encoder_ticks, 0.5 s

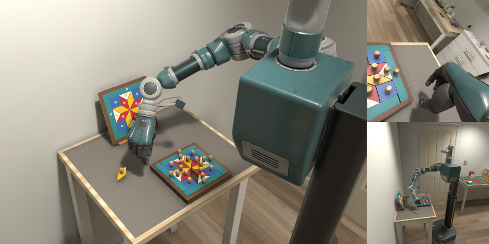R joints 72 33 -104 84 117 -51 -79, 464 -14 71, -1 1 -100, -39 92 1, 16, tips 15 25 124, 15 68 125, 6 43 74, -10 41 65, -21 39 60. Torso joints 819. Camera -163 673 923, 46 -65 -61, -80 -60 3
2868,2421,867,3003,3383,1465,1145,16,15,25,124,15,68,125,6,43,74,-10,41,65,-21,39,60,819

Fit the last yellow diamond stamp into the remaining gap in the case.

2866,2293,859,2862,3394,1545,1258,16,15,25,124,15,69,125,6,43,74,-10,40,66,-21,39,59,819
